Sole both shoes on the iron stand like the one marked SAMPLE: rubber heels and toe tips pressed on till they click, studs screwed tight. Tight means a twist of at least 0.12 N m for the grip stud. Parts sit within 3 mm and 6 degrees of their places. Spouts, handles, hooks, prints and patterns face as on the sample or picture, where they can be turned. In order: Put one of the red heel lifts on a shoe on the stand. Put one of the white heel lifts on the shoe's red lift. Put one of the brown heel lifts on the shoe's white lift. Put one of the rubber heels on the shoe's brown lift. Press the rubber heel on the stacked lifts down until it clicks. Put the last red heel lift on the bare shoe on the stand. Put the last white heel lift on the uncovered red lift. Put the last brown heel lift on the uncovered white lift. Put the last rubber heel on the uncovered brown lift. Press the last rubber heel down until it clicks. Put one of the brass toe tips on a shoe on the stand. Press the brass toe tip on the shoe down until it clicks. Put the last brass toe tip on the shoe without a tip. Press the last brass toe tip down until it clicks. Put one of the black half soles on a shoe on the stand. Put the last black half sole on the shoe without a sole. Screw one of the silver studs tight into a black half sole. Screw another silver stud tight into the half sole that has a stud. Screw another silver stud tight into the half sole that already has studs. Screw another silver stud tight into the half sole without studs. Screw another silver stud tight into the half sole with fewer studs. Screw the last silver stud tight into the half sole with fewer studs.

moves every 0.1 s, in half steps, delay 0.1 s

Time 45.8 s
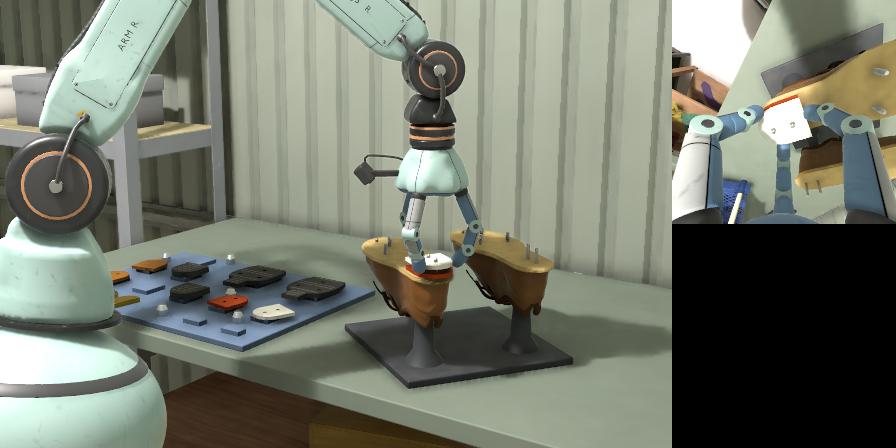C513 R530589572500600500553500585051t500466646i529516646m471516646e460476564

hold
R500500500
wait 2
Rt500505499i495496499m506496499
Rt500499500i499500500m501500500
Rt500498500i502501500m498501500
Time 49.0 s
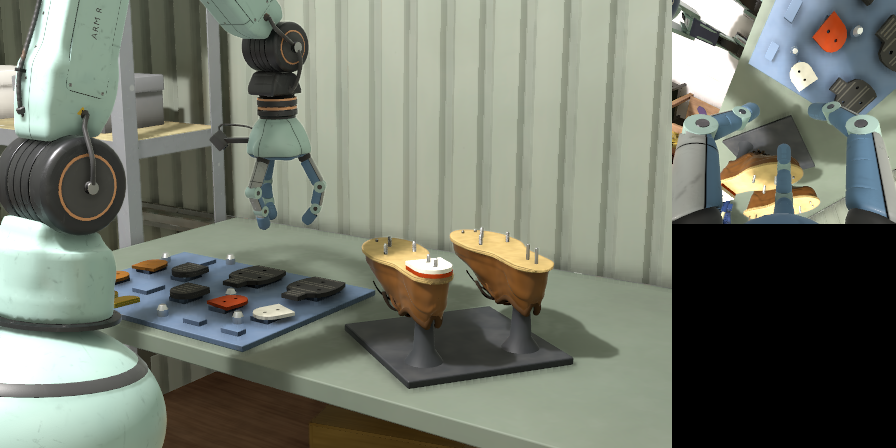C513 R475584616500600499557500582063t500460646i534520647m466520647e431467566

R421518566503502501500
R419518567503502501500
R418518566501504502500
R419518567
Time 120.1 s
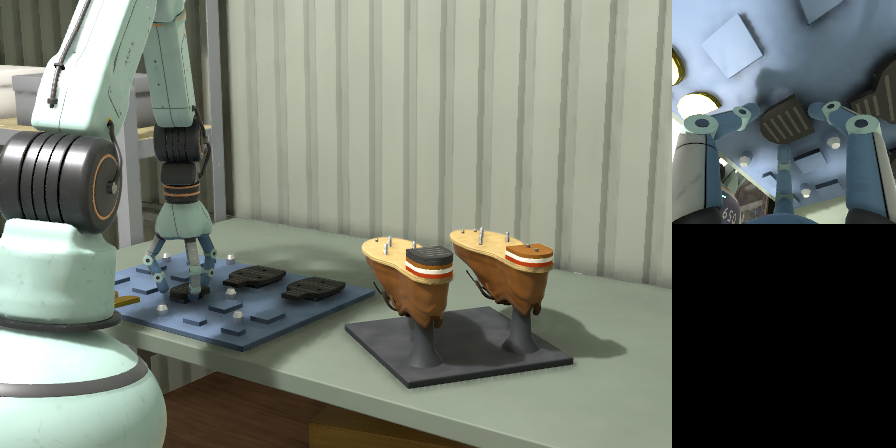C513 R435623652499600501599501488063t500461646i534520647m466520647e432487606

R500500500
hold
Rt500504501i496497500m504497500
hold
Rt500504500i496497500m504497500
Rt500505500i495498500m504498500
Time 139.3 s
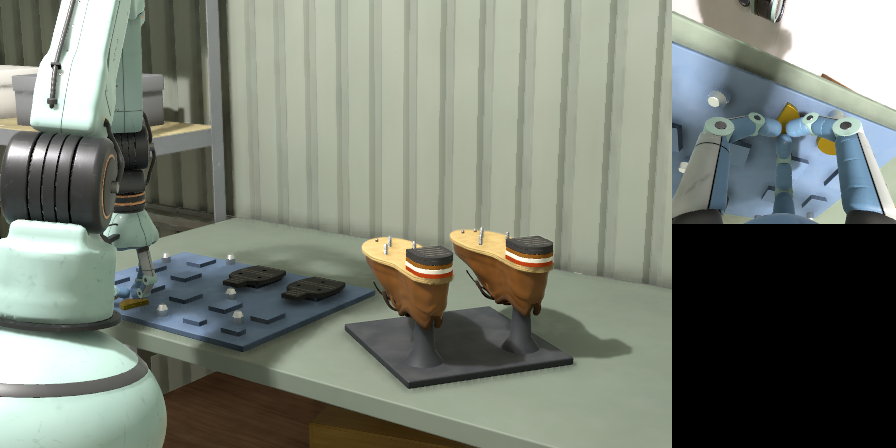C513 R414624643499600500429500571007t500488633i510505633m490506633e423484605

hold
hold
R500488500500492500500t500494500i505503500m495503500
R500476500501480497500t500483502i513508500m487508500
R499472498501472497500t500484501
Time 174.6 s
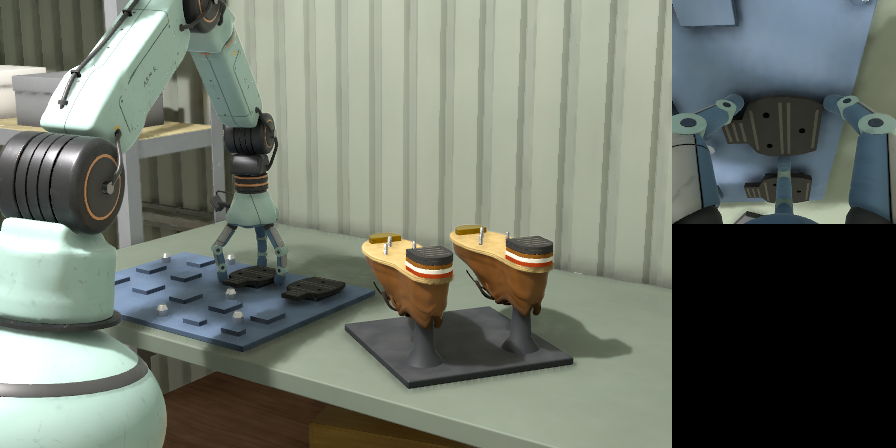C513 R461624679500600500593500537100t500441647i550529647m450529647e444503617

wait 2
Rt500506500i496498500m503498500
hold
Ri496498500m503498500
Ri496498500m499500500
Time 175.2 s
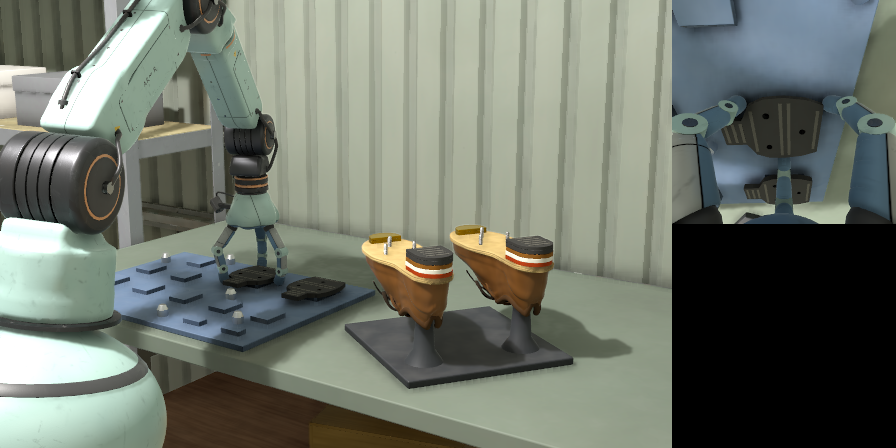C513 R461624679500600500593500537094t500446647i548528647m452528647e444503618

Rt500499500i497498500m503499500
hold
R500494500i499499500
R500486500i498499500
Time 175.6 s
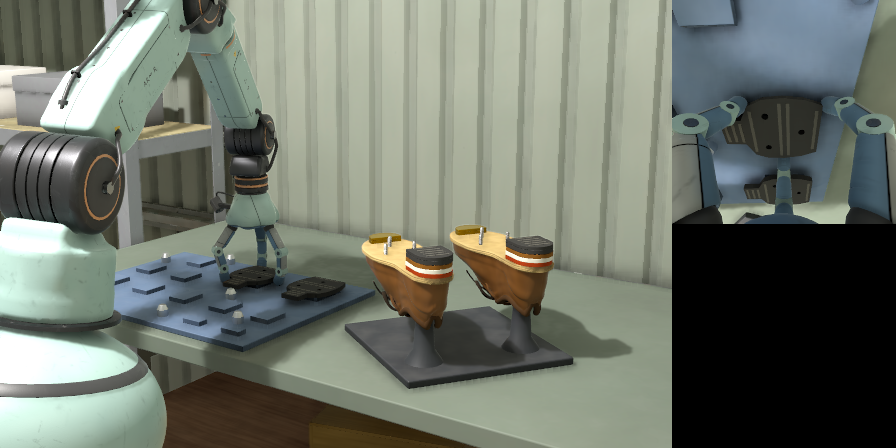C513 R461624679500600500593500537093t500445647i547527647m452528647e444503618

R501472497m502499500
R503456494
R509448488500498500500
R513444483500494500500
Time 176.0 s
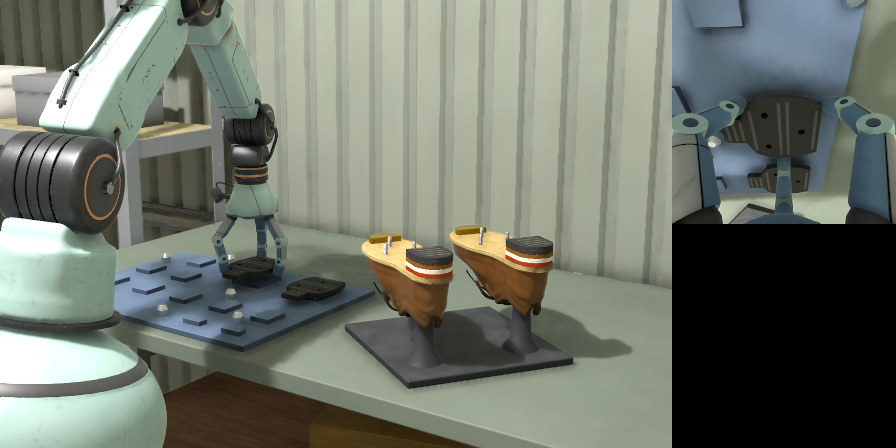C513 R461618678500600501593500537094t500445647i547527647m452527647e443499615

R518444478500490500500
R522448474498488501500
R527452466498486501500
R529456462500484500500
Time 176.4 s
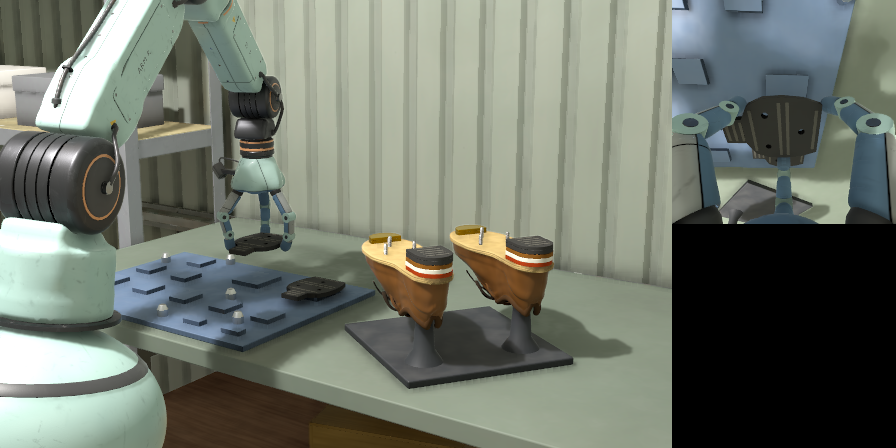C513 R465606674499600501590500543093t500445647i547527647m452527647e443492608

R534460455500482500500
R538462450497480499500
R543464443497478499500
R546468439500476500500
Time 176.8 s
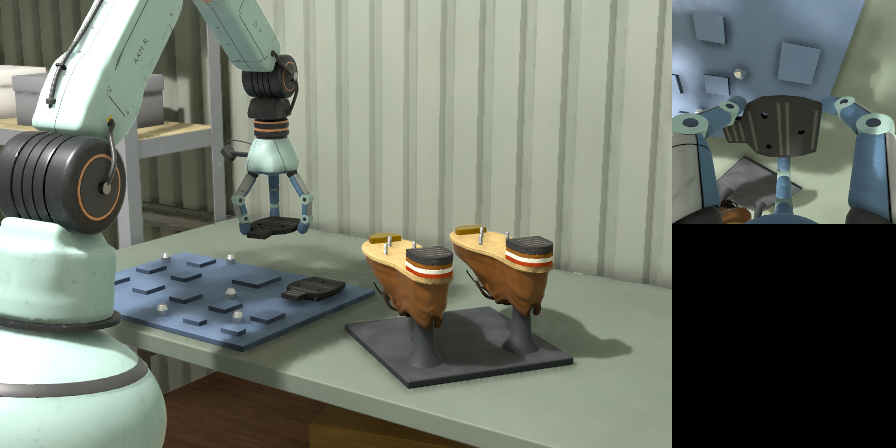C513 R473597664499600501583500555093t500445647i547527647m452527647e444485599

R547468438500474500500
R547468438497474499500
R549468437497472499500
R549468437499472498500
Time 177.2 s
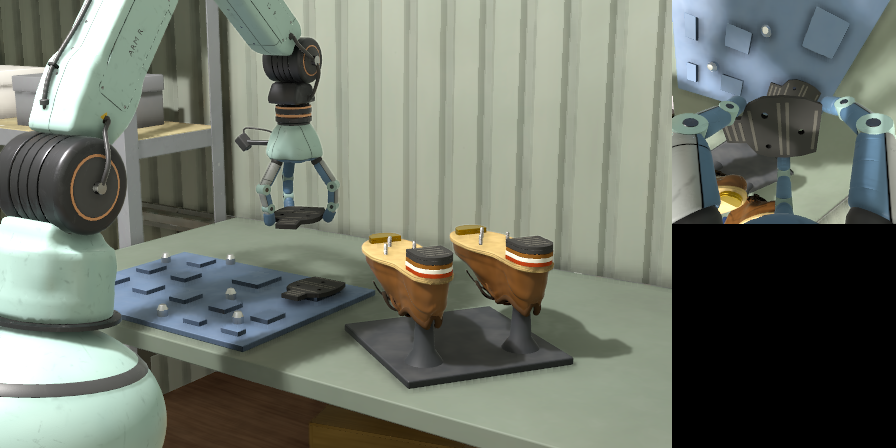C513 R483590650499600501571500570093t500445647i547527647m452527647e445479589

R548470435499472498500
R548470435498472501500
R550472434498474501500
R550476434497474499500
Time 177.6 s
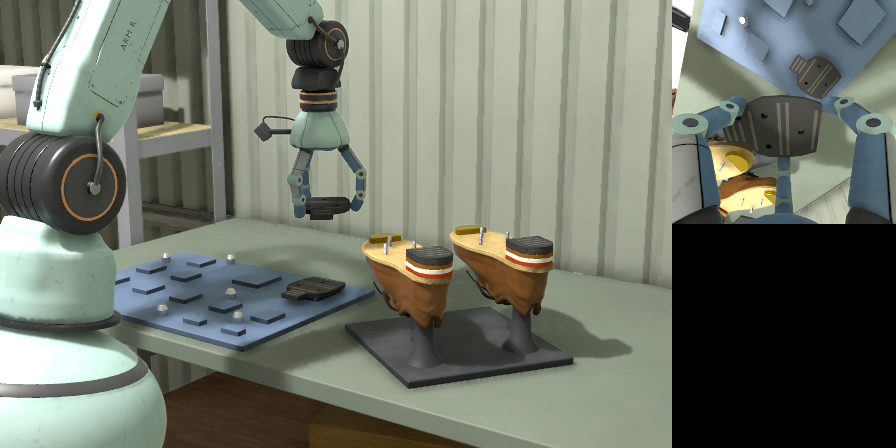C513 R493583636499600501554500584093t500445647i547527647m452527647e445475581

R550478434499474498500i498499500
R550482434499476498500
R551488432497480499500
R551494432497482499500
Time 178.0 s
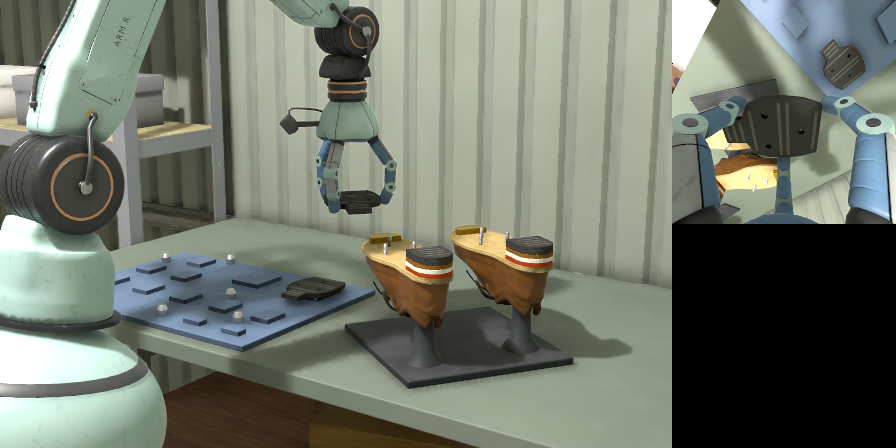C513 R504578621499600501537499593093t500445647i547527647m452527647e446473575

R550500434500482500500
R545508442500486500500
R536518454499490498500
R525526467
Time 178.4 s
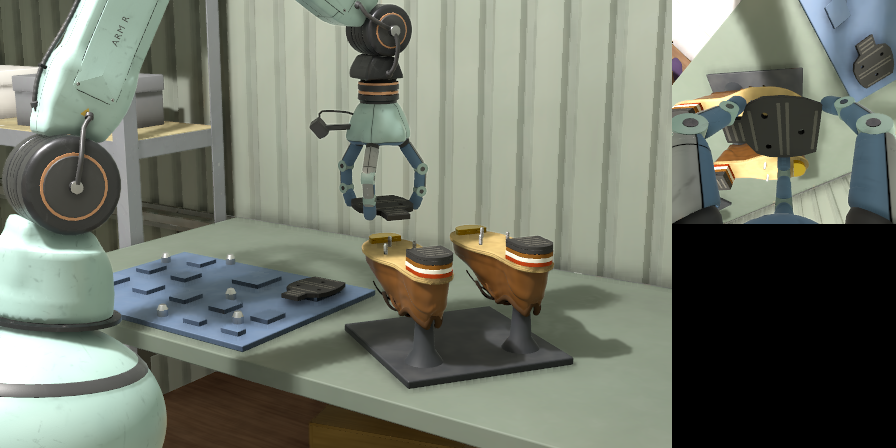C513 R515578607499600501525499597093t500445647i547527647m452527647e449473571

R514526480
R507518492
R501510497
R500504500
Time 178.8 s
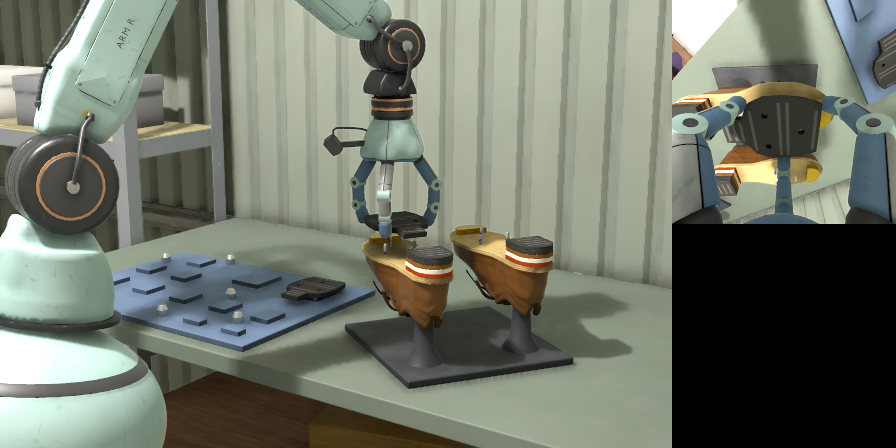C513 R519583602499600501523499597094t500445647i547527647m452527647e452474572

hold
hold
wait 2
R498510501
R498520501498498501500
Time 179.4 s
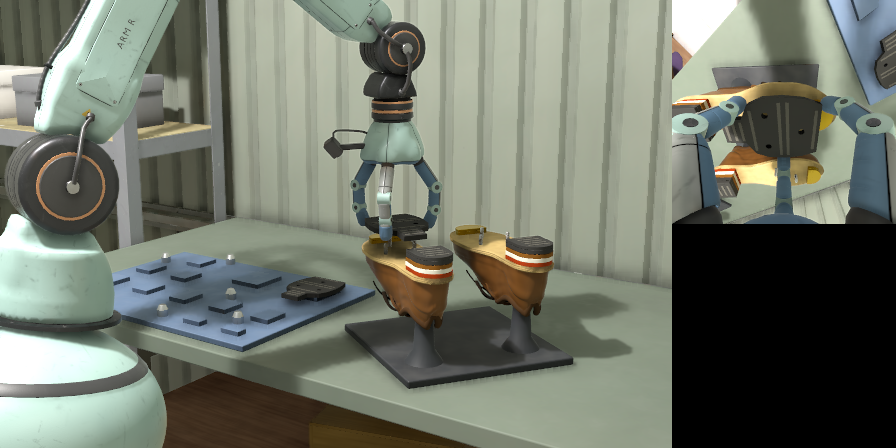C513 R519584602500600501523500597094t500445647i547527647m452527647e453475572

R500520500
R500514500499500498500
R500510500
R500508500
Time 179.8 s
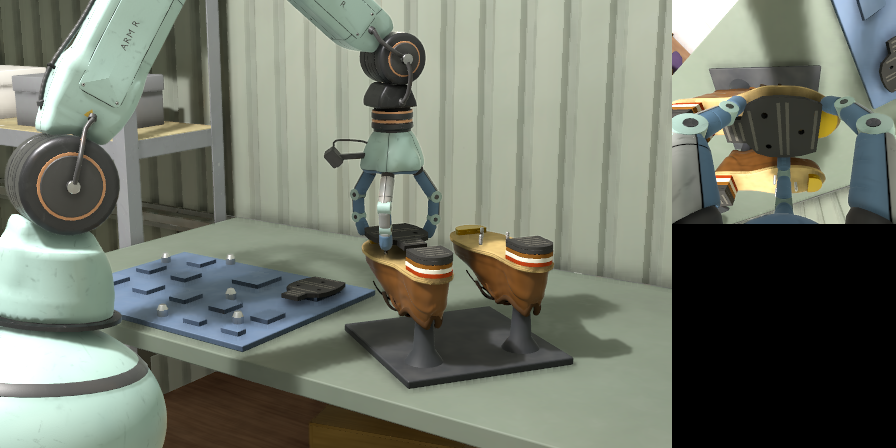C513 R519588602500600500522500598094t500445647i547527647m452527647e454476573

R500510500
R500510500
R500510500t500502500i496498500m503498500
R500508500
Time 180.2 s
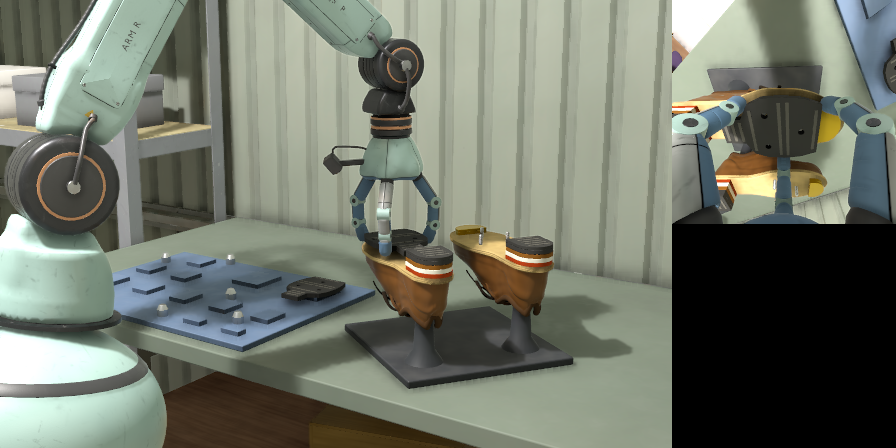C513 R519590602500600500522500598093t500445647i547527647m452527647e455476573

hold
Ri497499500m503499500
hold
hold
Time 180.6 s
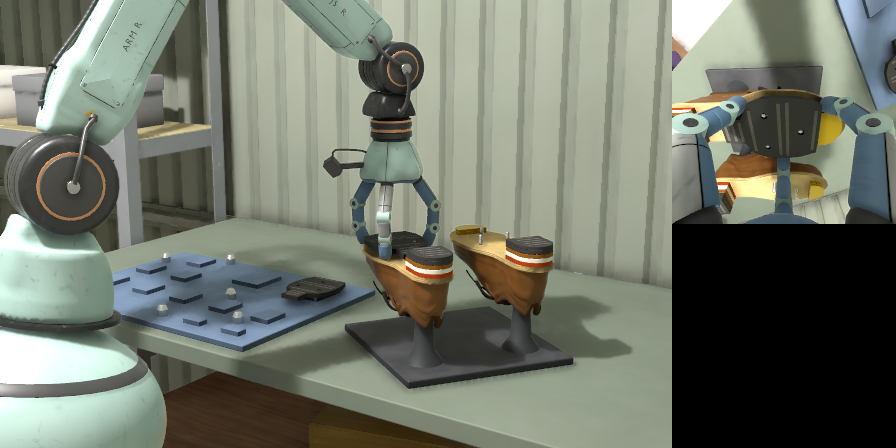C513 R519591602500600500522500598092t500445647i546526647m453527647e456476573

Rt500501500i499499500m501500500
Rt500499500i500499500m500499500
Rt500498500i502501500m498501500
Rt500497500i503502500m497501500
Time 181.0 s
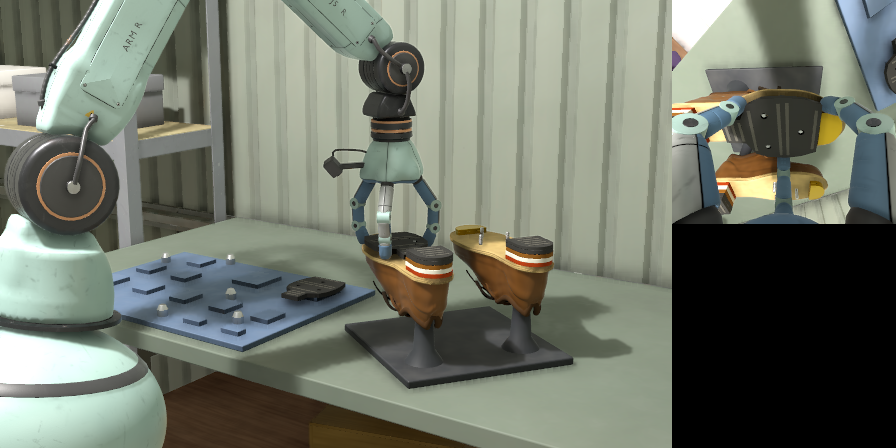C513 R519591602500600500522500598093t500444647i547526647m452527647e456476573

hold
Rm499501500
hold
Ri502501500m500501500
R500492500
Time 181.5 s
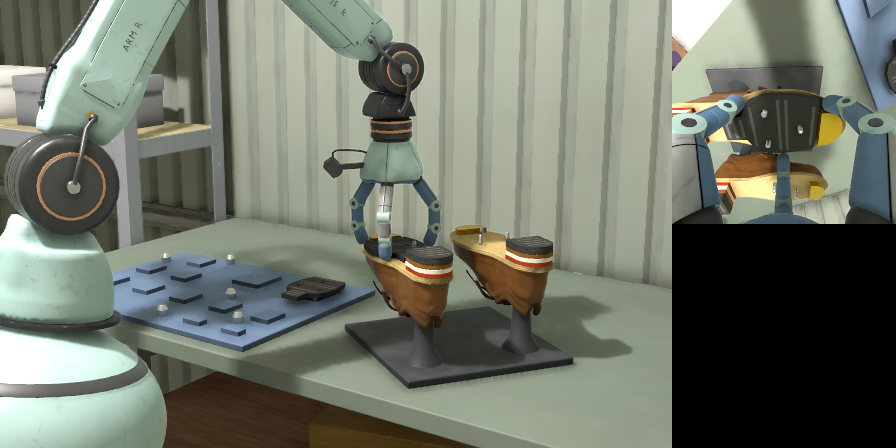C513 R519591602500600500522500598098t500442647i549528647m450528647e456476573

R498474501i501501500
R498458504
R495450507
R494452513
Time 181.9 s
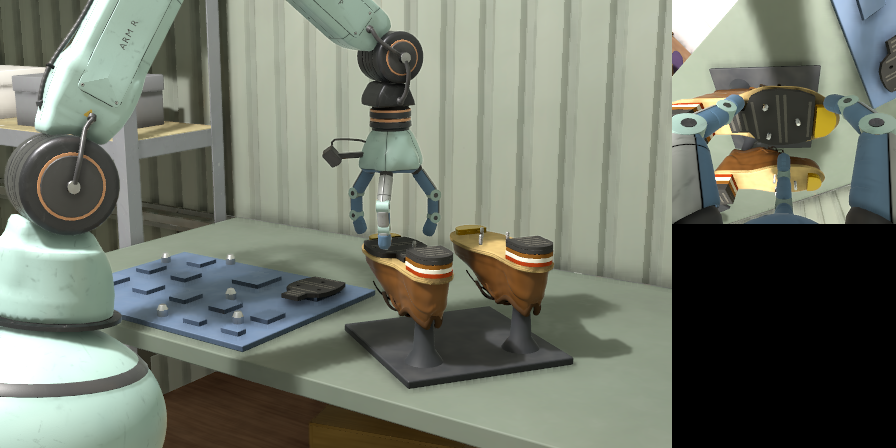C513 R518586603500600500522500598099t500442647i550529647m450528647e453475572

R492458518498498501500
R489466525
R485478530
R482488533501498502500
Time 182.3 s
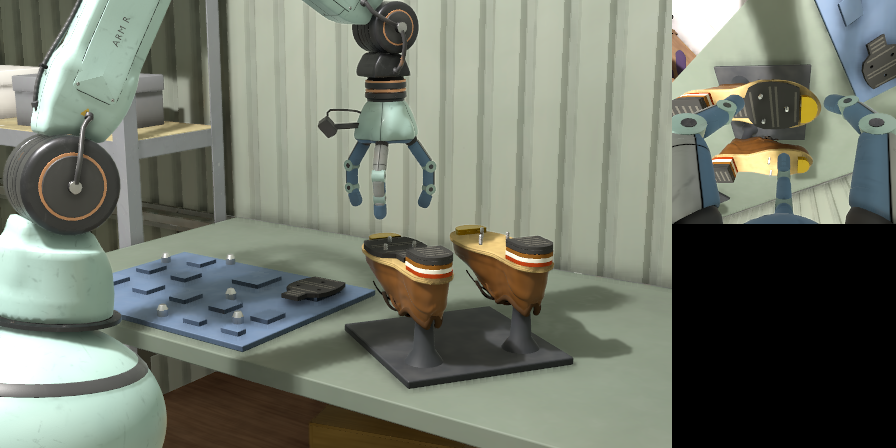C513 R517576606500600499521501598099t500442647i550529647m450528647e449473571

R480498537
R478508542500498500500
R476516546502496499500
R474526552
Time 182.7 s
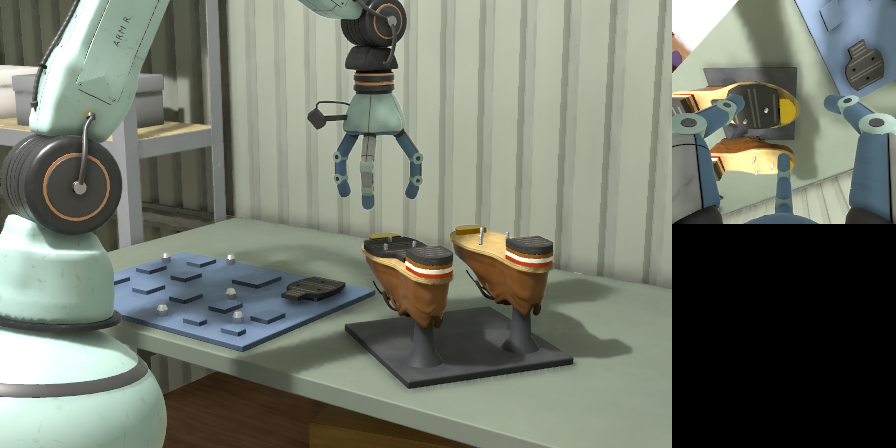C513 R512576615500600499520501598099t500442647i550529647m450528647e448473574

R469536562501496502500
R463546572501494502500
R458552580502492499500
R458552580502494499500
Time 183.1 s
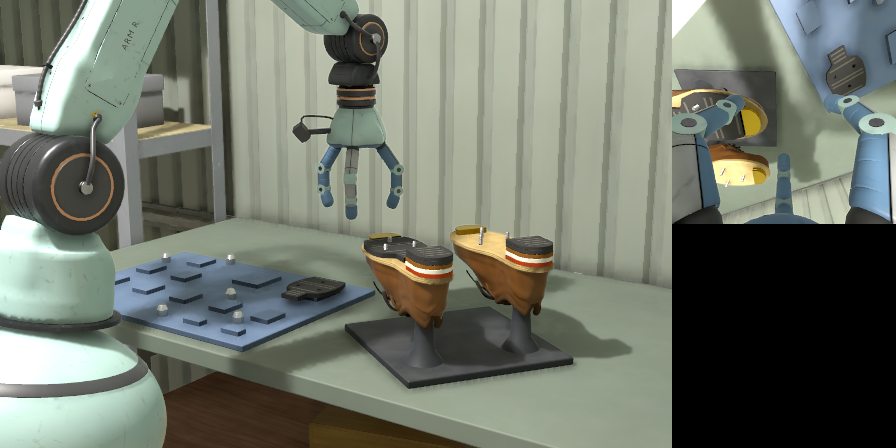C513 R505583628499600499516501599099t500442647i550529647m450528647e450476580

R461550576503494501500
R466548566503494501500
R471546558
R473546550500496500500
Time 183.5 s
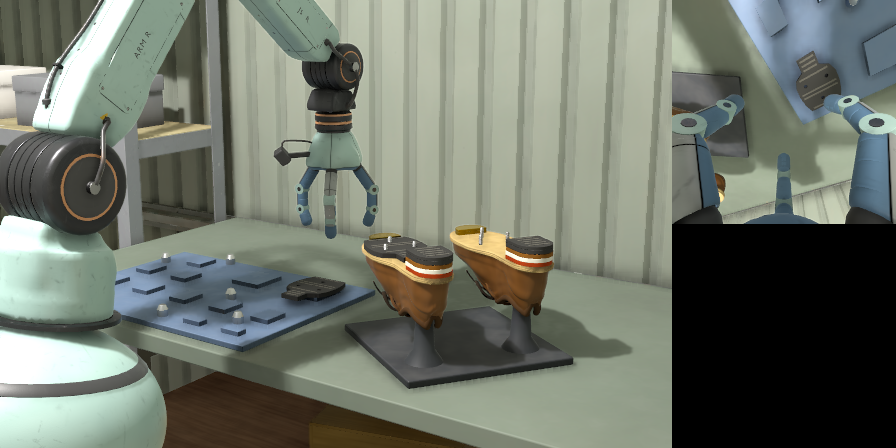C513 R497594644500600500512500599099t500442647i550529647m450529647e452482590

R476548542501496502500
R483550535503496501500
R486554529
R488552523
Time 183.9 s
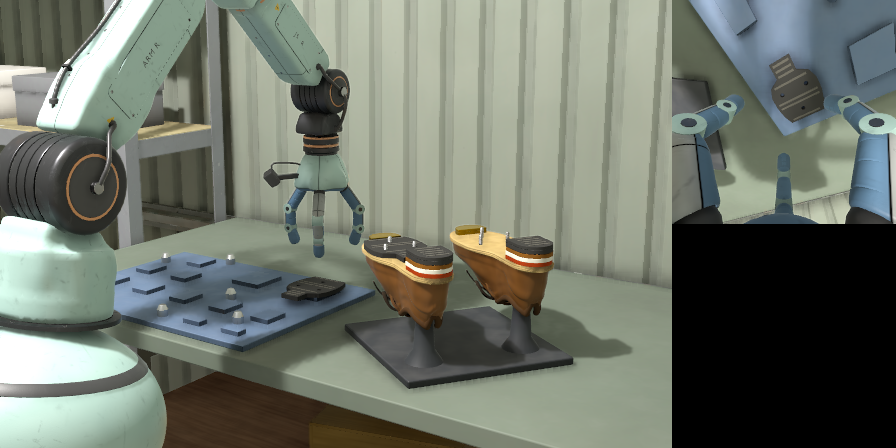C513 R492605654499600500509500600099t500442647i550529647m450529647e453489598

R492548514
R497540506500498500500
R498526501
R498512501
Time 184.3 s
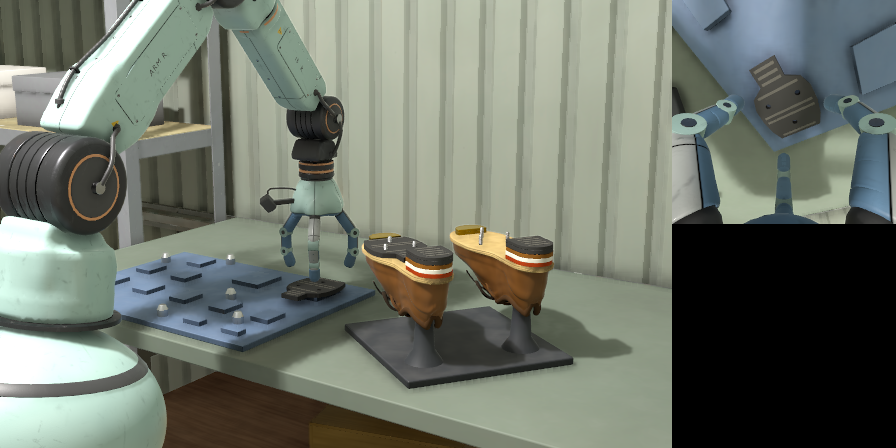C513 R490616657499600500508500600099t500442647i550529647m450529647e455495604

hold
hold
hold
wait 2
R500510500
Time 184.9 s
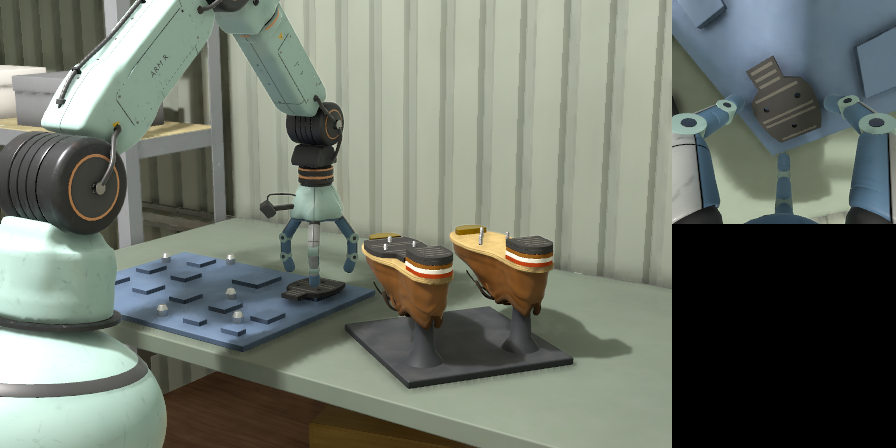C513 R490617658499600500508500600099t500442647i550529647m450529647e456495605

R499520503500502500500
R499528503
R501530502
R500524500502500499500
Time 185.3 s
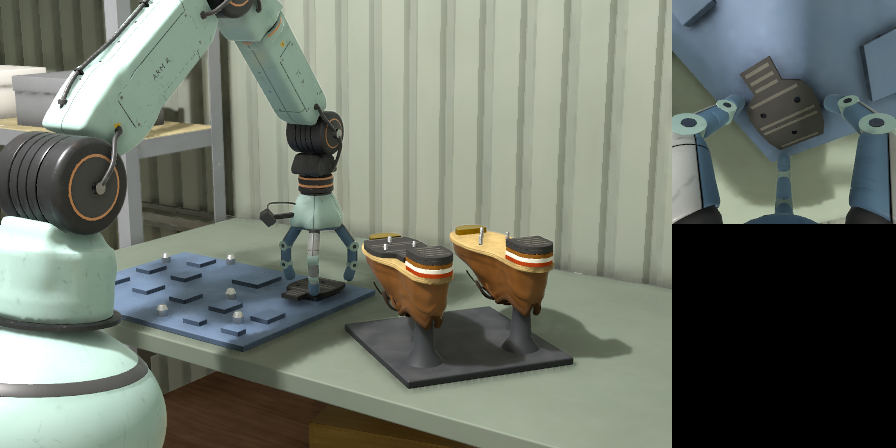C513 R490622658499600500509500600099t500442647i550529647m450529647e457498606

R500512500
hold
R500502500
hold
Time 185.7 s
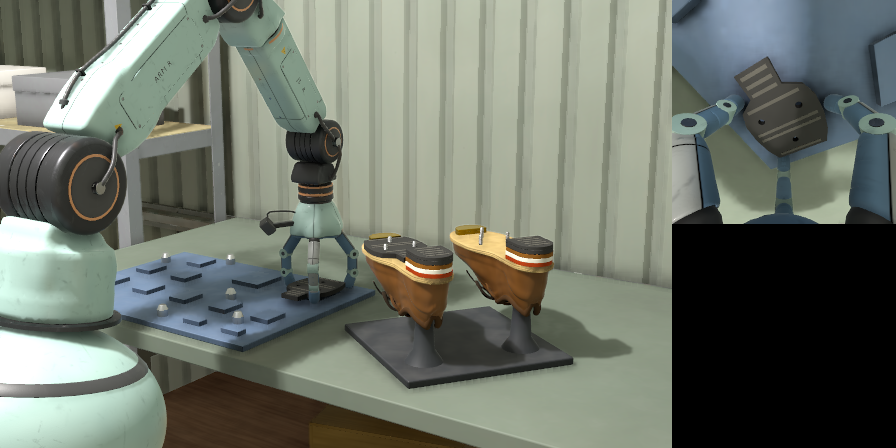C513 R490624658500600501509499600099t500442647i550529647m450529647e457499607

hold
Rt500505500i496498500m504498500
hold
Ri496498500
Rt500498500i496497500m504498500
Rt500499500i497498500m503498500
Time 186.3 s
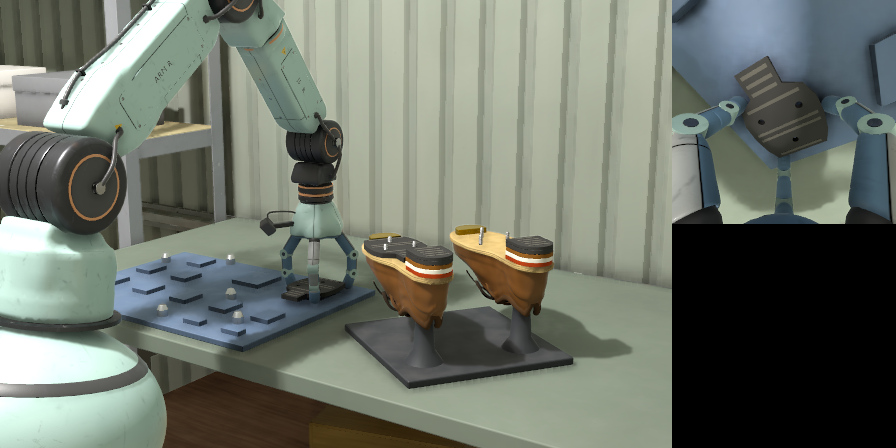C513 R490624658500600501509499600093t500446647i548528647m453527647e457499607

hold
R500498500t500501500
R500490500
R500478500
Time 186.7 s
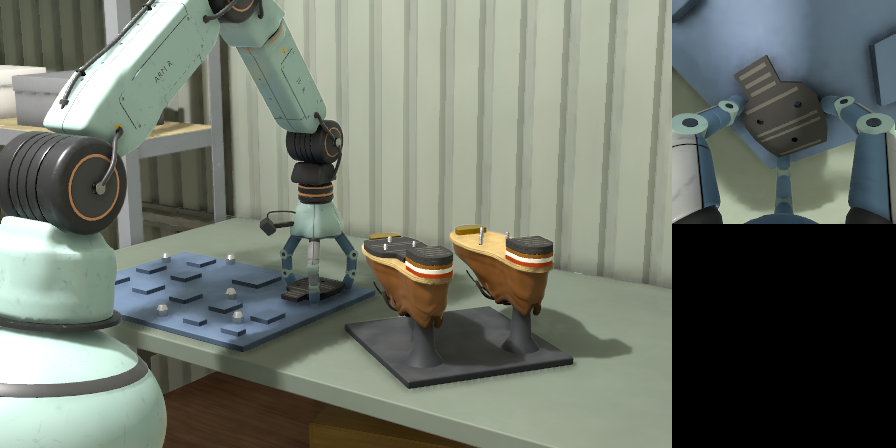C513 R490624658500600501509499600093t500444647i547526647m453526647e457499607

R500460500
R500442500500496500500
R501430497498490501500
R505422497498486501500
